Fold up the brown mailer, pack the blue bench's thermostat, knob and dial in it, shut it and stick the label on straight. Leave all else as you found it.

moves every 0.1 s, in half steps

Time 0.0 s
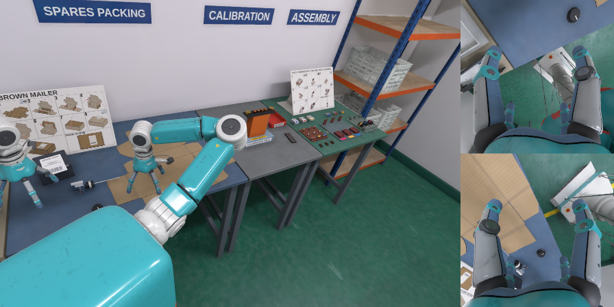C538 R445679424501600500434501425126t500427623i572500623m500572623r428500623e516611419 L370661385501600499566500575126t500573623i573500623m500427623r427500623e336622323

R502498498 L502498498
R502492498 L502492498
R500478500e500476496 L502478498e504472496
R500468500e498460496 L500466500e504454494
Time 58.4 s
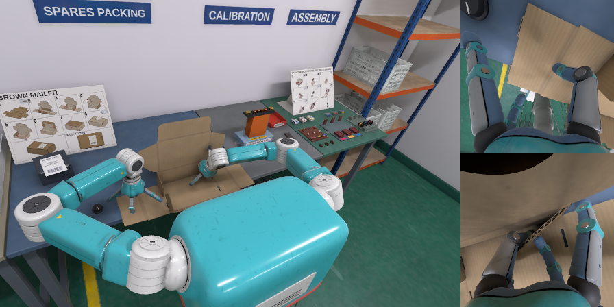C538 R496711474471585543574548454000t500490624i576500622m500501620r424500622e581659467 L433704416500600500492500600066t500540623i594500611m500460623r403500608e400645354

L514506453504548489500r501500501
L527508455503556490500i503500497
L528508456503556490500
L528508454503556490500
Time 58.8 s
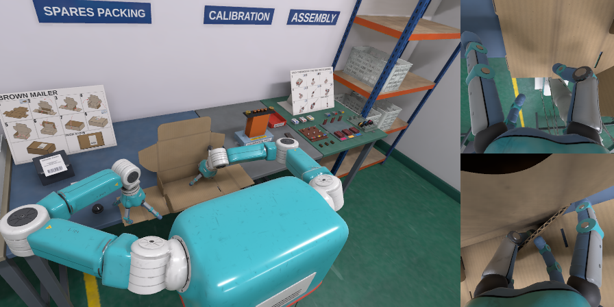C538 R496711474472586543574548454000t500490624i576500622m500501620r424500622e581659467 L439706406508600502532496594066t500540623i594500611m500460623r404500608e397646345

L528508454503556490500
L527508455503556490500
L527508455503556490500
L528506456505556491500
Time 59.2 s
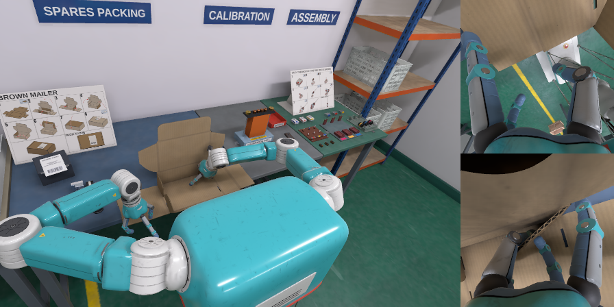C538 R496711474472586543574548454000t500490624i576500622m500501620r424500622e581659467 L446708395516599500568489572066t500540623i594500611m500460623r404500608e396647338

L527508455505556491500
L527508455503556490500
L527508455503556490500
L527508455503556490500e499498486
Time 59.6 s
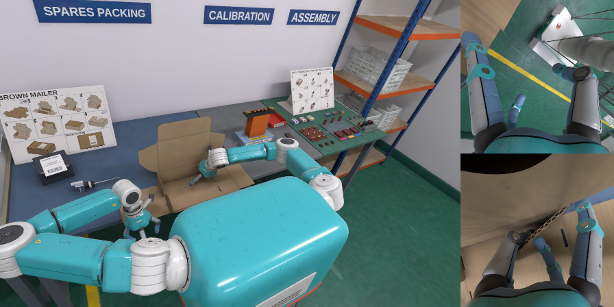C538 R496711474472586543574548454000t500490624i576500622m500501620r424500622e581659467 L452710385522597495591481537066t500540623i594500611m500460623r404500608e395647333

L525506459503552490500
L515502476501532494500
L507500492499512497500
hold
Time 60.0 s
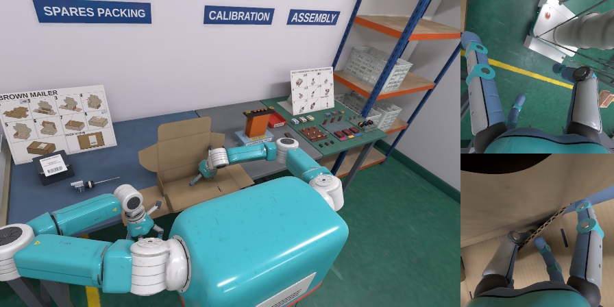C538 R496711474471585543574548454000t500490624i576500622m500501620r424500622e581659467 L455710380524597491596477517066t500540623i594500611m500460623r404500608e395647331

hold
hold
Le500512496
Le502530492
Le504544489
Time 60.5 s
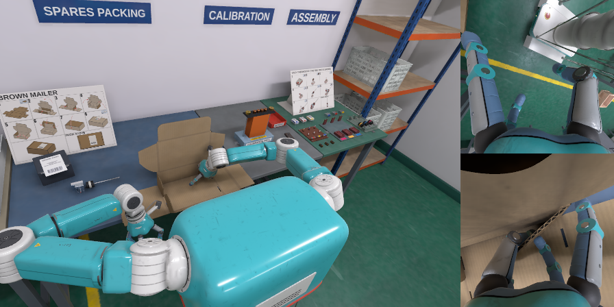C538 R496711474471585543574548454000t500490624i576500622m500501620r424500622e581659467 L455710380524597491596477518066t500540623i594500611m500460623r404500608e395650330

Le507552488
Le510554490
Le512556491
Le515556492
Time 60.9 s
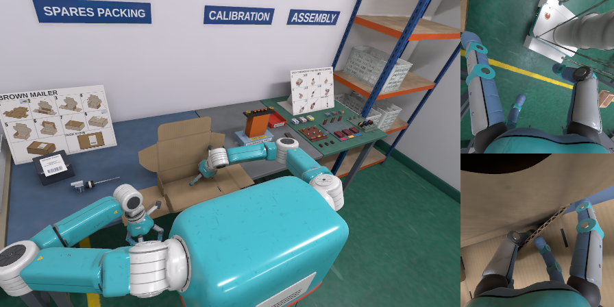C538 R496711474471585543574548454000t500490624i576500622m500501620r424500622e581659467 L455710380525597491596477518066t500540623i594500611m500460623r404500608e397662328

hold
Le504516497
L500500500
hold
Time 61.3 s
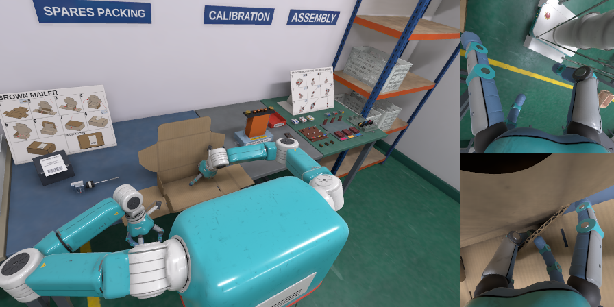C538 R496711474471585543574548454000t500490624i576500622m500501620r424500622e581659467 L455711380524597491596477518066t500540623i594500611m500460623r404500608e399667328

hold
L504526502507498504500
L509556505516494509500
L508580507523494512500
